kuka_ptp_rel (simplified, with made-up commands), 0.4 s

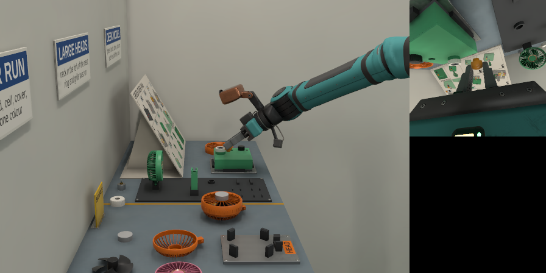R joints 23 2 113 59 35 -80, 765 -184 98, 75 22 -62, -27 96 0, 22. Base. Camera 77 1109 509, 50 -83 -26, -86 -52 1

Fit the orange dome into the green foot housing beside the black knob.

PTP_REL {A1 4.58, A2 5.95, A3 -6.44, A4 0.20, A5 4.44, A6 -2.79}
GRIP(0.2)
